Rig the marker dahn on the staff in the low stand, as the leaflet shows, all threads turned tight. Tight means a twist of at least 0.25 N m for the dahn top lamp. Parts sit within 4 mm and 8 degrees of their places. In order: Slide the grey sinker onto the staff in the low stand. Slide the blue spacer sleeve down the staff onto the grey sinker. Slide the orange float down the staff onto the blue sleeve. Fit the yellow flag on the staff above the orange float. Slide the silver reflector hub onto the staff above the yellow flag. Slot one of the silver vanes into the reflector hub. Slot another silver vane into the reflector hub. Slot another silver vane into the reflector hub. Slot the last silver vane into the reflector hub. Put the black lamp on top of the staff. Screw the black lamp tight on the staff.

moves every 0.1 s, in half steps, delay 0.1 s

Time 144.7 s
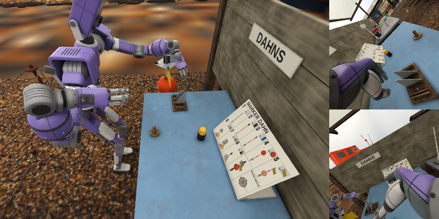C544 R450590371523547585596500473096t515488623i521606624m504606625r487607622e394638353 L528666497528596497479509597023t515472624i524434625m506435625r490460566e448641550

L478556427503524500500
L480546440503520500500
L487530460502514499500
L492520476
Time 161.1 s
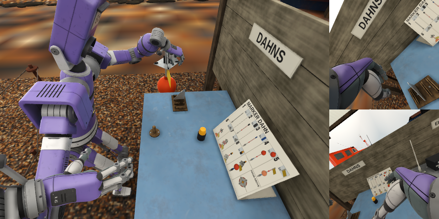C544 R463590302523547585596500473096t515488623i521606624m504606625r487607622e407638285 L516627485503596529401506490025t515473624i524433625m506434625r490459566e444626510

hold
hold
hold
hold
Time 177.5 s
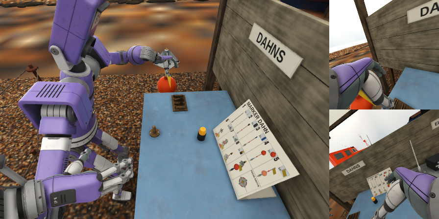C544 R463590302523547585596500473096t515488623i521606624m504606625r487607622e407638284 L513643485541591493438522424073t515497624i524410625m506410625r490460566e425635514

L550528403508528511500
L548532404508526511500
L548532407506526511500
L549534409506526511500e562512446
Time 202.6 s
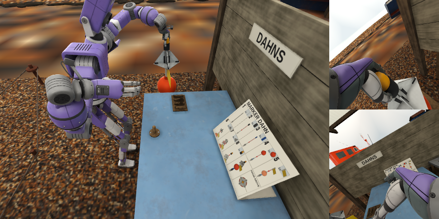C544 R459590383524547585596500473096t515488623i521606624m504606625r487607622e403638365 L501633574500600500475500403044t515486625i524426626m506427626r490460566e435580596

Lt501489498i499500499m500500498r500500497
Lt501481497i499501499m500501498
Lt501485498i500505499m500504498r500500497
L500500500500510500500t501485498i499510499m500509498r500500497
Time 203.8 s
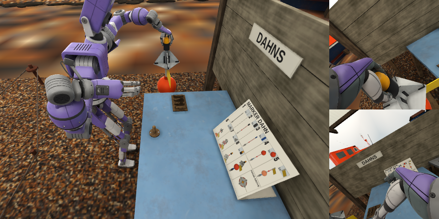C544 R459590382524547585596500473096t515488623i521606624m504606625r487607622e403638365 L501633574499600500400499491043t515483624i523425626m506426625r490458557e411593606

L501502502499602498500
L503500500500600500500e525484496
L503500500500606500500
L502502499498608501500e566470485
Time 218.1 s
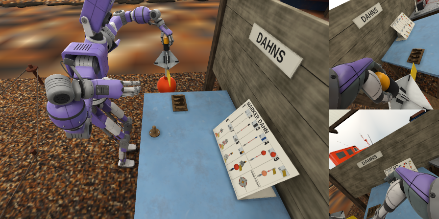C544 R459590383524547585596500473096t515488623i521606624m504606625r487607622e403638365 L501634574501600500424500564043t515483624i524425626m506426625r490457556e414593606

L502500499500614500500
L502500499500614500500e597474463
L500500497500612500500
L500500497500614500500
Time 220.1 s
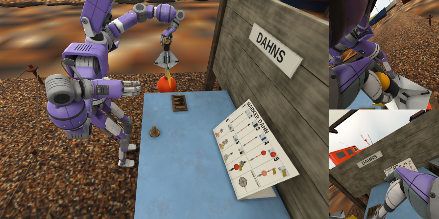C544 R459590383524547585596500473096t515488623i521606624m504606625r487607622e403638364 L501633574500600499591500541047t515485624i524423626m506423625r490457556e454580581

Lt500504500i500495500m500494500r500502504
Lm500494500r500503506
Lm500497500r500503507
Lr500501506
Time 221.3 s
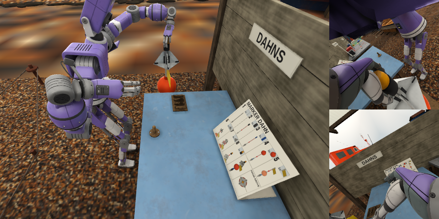C544 R459590383524547585596500473096t515488623i521606624m504606625r487607622e403638364 L501634574500600500503500600057t515489624i524417626m506417625r490460566e431586599

L498498501499392498500
L500500500499392498500
L500500500499394498500
L499498498499398498500
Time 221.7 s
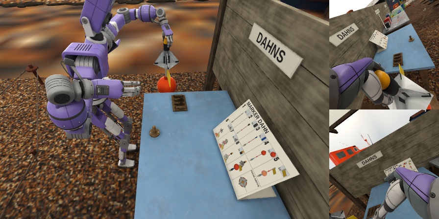C544 R459590383524547585596500473096t515488623i521606624m504606625r487607622e403638364 L501634575500600500439500579057t515489624i524417626m506417625r490460566e417591605

L499498498499400498500
L500500500500400500500
L500500500500400500500
L500500500500396500500
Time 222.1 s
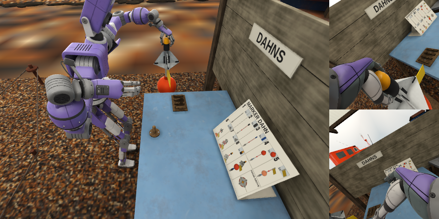C544 R459590383524547585596500473096t515488623i521606624m504606625r487607622e403638364 L501634575500600500400500509057t515489624i524417626m506417625r490460566e409595607

L500498500500392500500
L501498502500390500500e567454480
L500500500500390500500
L500500500500388500500e590444460
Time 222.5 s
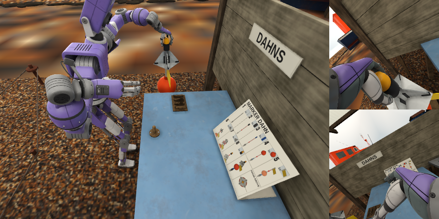C544 R459590383524547585596500473096t515488623i521606624m504606625r487607622e403638364 L500634575500600499422500437057t515489624i524417626m506417625r490460566e421587603

L500502500501404502500
L500500500501442502500
hold
hold
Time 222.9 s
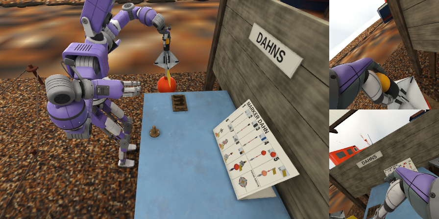C544 R459590382524547585596500473096t515488623i521606624m504606625r487607622e403638364 L501634574501600499467500406057t515489624i524417626m506417625r490460566e432581597

Lt500496500i500504500m500504500
Lt500490500i500509500m500509500
Lt500488500i500512500m500512500
Lt501500500m500508500
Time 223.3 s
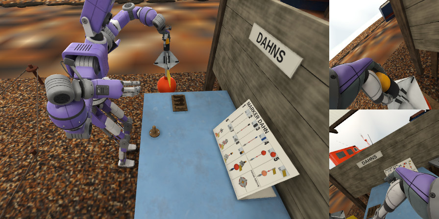C544 R459590383524547585596500473096t515488623i521606624m504606625r487607622e403638364 L500634574501600499467500406050t515486625i524421626m506421625r490460566e432581597

Lt501497499i499501499m500499499
Lt501488498i499501499m500499499r500500497
Lt501481497i499502499m500501499
Lt501485498i499505499m500504499r500500497
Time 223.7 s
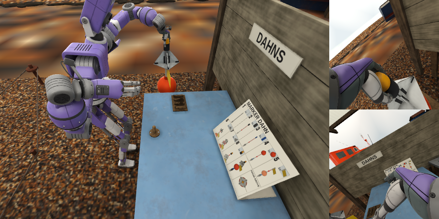C544 R459590383524547585596500473096t515488623i521606624m504606625r487607622e403638364 L500634574500600499466500406044t515483624i524424625m506424625r490460564e432581597

L500498500500512500500t501485497i499510498m500509498r500500497
L501500502500554500500t501485498r500500497
L501500502500592500500i499510499r500500497
L500500503500608500500m500507498r500499497
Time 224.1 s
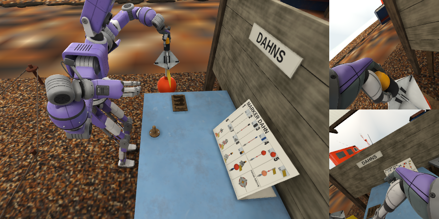C544 R459590382524547585596500473096t515488623i521606624m504606625r487607622e403638364 L501634574500600499444500417043t515483624i524424625m506426625r490460561e424585602

L498500501500610500500
L500500500499608498500
L502500499499608498500t500483497r500499498
L501500502499604498500
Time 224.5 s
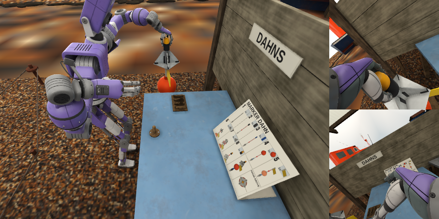C544 R459590383524547585596500473096t515488623i521606624m504606625r487607622e403638364 L501634574499600500402499481043t515483625i524425625m506426625r490459558e410594606

L501500502499604498500
L501500502499602498500r500499499e513490500
L503500500499600498500
L503500500499604498500
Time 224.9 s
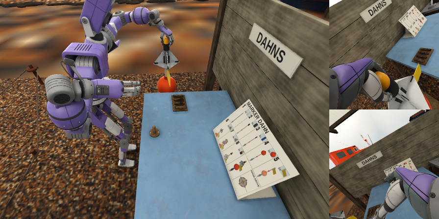C544 R459590383524547585596500473096t515488623i521606624m504606625r487607622e403638365 L501634575500600500415500553043t515483624i524425626m506426625r490458556e412594606

L502500499500608500500e574470482
L502500499500612500500
L502500499500610500500
L500500497500610500500e600478453
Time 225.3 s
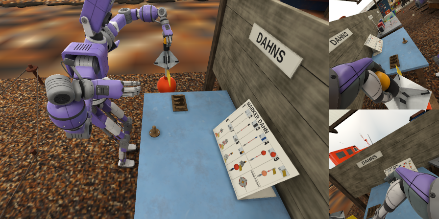C544 R459590383524547585596500473096t515488623i521606624m504606625r487607622e403638365 L501634575500600500477500597043t515483624i524424626m506426625r490457556e429589601

L500500497500612500500
L499500498503610500500
L499500498503612500500e585492439
L499500498501610502500e566476438
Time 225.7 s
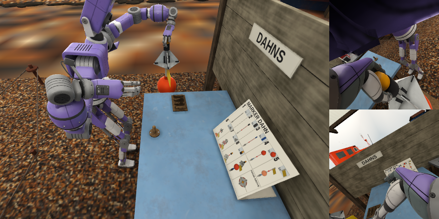C544 R459590383524547585596500473096t515488623i521606624m504606625r487607622e403638364 L501634574501600499545500589043t515483624i524424626m506426625r490457556e443587592

L499500498501602502500e549456441
L498500501503580500500t499484497e533452453
L498498501503540500500
L498498501500512500500
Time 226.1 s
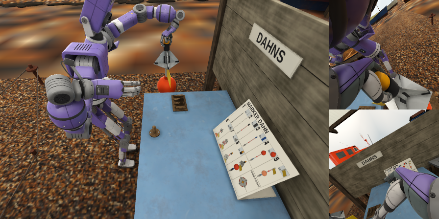C544 R459590382524547585596500473096t515488623i521606624m504606625r487607622e403638365 L501634574500600500594500535043t514483624i524424626m506425625r490457556e454578580

L500500503500502500500
hold
hold
hold
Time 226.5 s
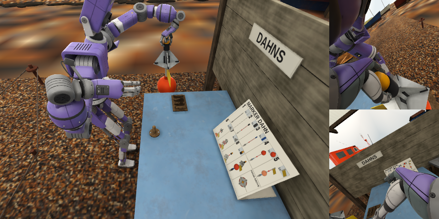C544 R459590383524547585596500473096t515488623i521606624m504606625r487607622e403638365 L501634574500600500594500533043t514483624i524424626m506425625r490457556e454579580

Lt500490498i500505499m500504499
Lt500498500i500501500m500501500
Lt500501500i500499500m500499500
Lt500501500i500498500m500499500
Lt500502500i500498500m500498500
L500500500t500502500i500498500m500497500
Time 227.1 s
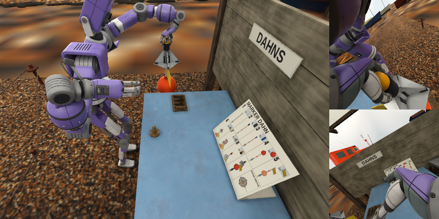C544 R459590383524547585596500473096t515488623i521606624m504606625r487607622e403638365 L501634574500600500594500533047t514485624i524422626m506423625r490457556e454579580

Lt500505500i500495500m500494500r500501503
Lt501504500i500496500r500501505
Lt501502500
L500500500r500502508
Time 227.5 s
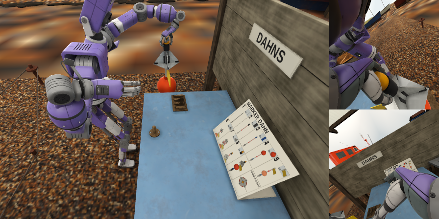C544 R459590383524547585596500473096t515488623i521606624m504606625r487607622e403638365 L501634574500600500594500533056t514489624i524418626m506418625r490458560e454578580

L500500500500482500500r500501503
L500500500500440500500r500500504
L501502502500404500500r500500503
L501500502498390501500e443524557
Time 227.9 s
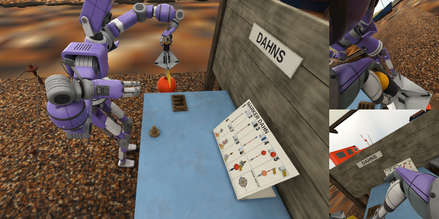C544 R459590382524547585596500473096t515488623i521606624m504606625r487607622e403638365 L501634574500600500576499565056t514489624i524418626m506417625r490460566e451580584

L501500502497386500500r500500501e424530569
L498498501499384498500
L498496501499384498500r500500499
L500498500497386500500
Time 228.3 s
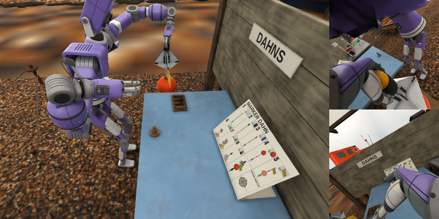C544 R459590383524547585596500473096t515488623i521606624m504606625r487607622e403638364 L501634574500600501503499600056t514489624i524418626m506417625r490460567e433585598

L500500500497386500500
L500498500499386498500
L500498500499388498500
L499498498499394498500
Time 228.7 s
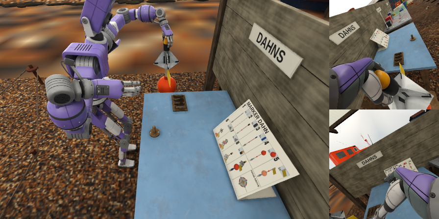C544 R459590383524547585596500473096t515488623i521606624m504606625r487607622e403638364 L501634575500600501436499577056t514489624i524418626m506417625r490460566e418590604

L499498498499400498500
L500498500499400498500
L500500500500402500500
L500500500500400500500
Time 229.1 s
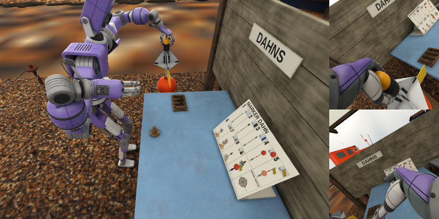C544 R459590383524547585596500473096t515488623i521606624m504606625r487607622e403638364 L501634575500600500400500506056t514489624i524418626m506417625r490460566e408595607

L500500500500394500500
L500500500499390498500
L500500500500388500500e580448473
L500500500500388500500
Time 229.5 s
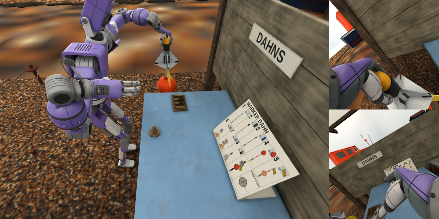C544 R459590383524547585596500473096t515488623i521606624m504606625r487607622e403638364 L500634574500600499425500434056t514489624i524418626m506417625r490460566e420588604

L502498499501386502500e596442451
L500502500501412502500
L500498500501456502500
hold
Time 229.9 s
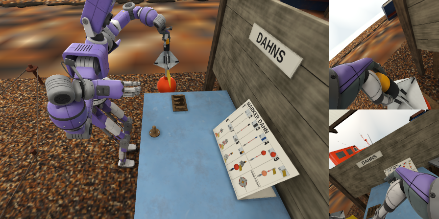C544 R459590382524547585596500473096t515488623i521606624m504606625r487607622e403638364 L501634574501600500475500403056t514489624i524418626m506417625r490460566e434580596

hold
Lt501494500i500506500m500506500
Lt500488500i500512500m500512500
Lt501500500i500512500m500512500
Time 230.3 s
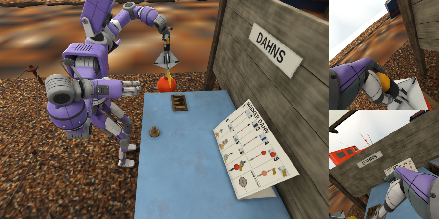C544 R459590383524547585596500473096t515488623i521606624m504606625r487607622e403638364 L500634574501600500475500403047t515485625i524423626m506423625r490460566e434580596

Lt501500500i500501500m500501500
Lt501492499i499501499r500500499
Lt501482498i499501499m500501499r500500497
Lt501482497i499505499m500505498
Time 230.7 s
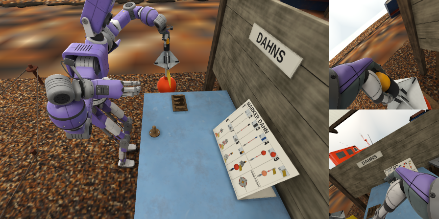C544 R459590383524547585596500473096t515488623i521606624m504606625r487607622e403638364 L500634574500600500475500403044t515483624i524424625m506424625r490460565e434580596

Lt501486498i499508499r500500497
L500500500500528500500t501485498i499511499m500509498r500500497
L501500502500572500500i499511498r500500497
L500500503500600500500t501484497m500508498r500500497e415538543
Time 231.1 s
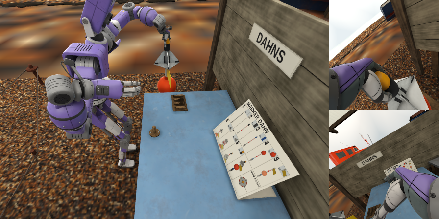C544 R459590382524547585596500473096t515488623i521606624m504606625r487607622e403638364 L501634574500600499453499412043t515483625i524425626m506426625r490460561e429583599

L500500503500608500500
L501502502500612500500i499509499m500506499r500499497
L501502502499614498500
L500500500499608498500
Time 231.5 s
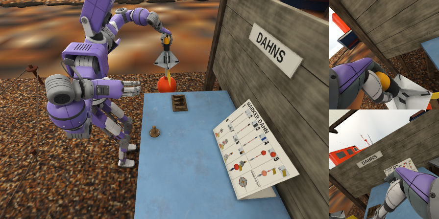C544 R459590382524547585596500473096t515488623i521606624m504606625r487607622e403638365 L501634574499600500404499473043t516483624i524425626m506426625r490459557e412592606

L501500502499604498500t499483497m500506498r500499499
L501502502499602498500
L501502502499600498500
L503502500499602498500r499499499e536480495
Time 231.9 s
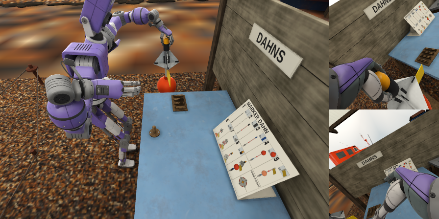C544 R459590383524547585596500473096t515488623i521606624m504606625r487607622e403638365 L501634575500600500407500537043t515483624i524425626m506426625r490458557e408595607

L503502500500606500500
L503500500500608500500
L502500499500610500500e591470472
L500500497500610500500
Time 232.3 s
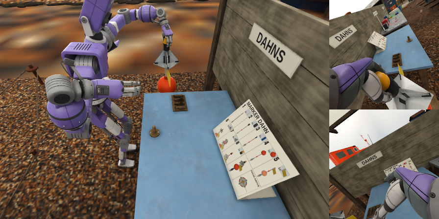C544 R459590383524547585596500473096t515488623i521606624m504606625r487607622e403638365 L501634574500600500468500595043t515483624i524425626m506426625r489457556e424589603

L502500499500612500500
L502500499500612500500e600484443
L500500497503612500500
L499500498503612500500
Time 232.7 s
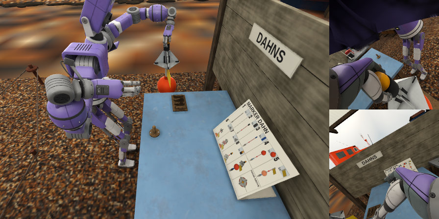C544 R459590383524547585596500473096t515488623i521606624m504606625r487607622e403638365 L501634574501600499547500588043t515483624i524425626m506426625r489457556e444586592

L499502498501604502500e563484443
L499500498503594500500e545456447
L498500501503562500500
L500500503
